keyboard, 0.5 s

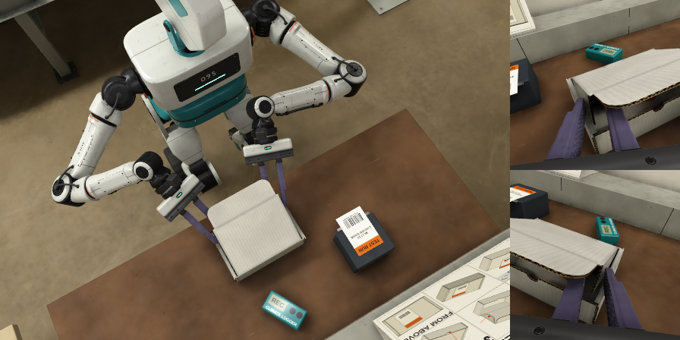R -163 1238 284, 66 46 -59, -67 -1 -75, 26. L -5 1239 371, 16 45 -88, -98 0 -18, 28. Base. Camera 1330, -5 93 35, 100 5 0

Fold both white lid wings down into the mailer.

R> a5 r7 s4 i2 j2 x1 L> d6 r7 w1 i3 x1
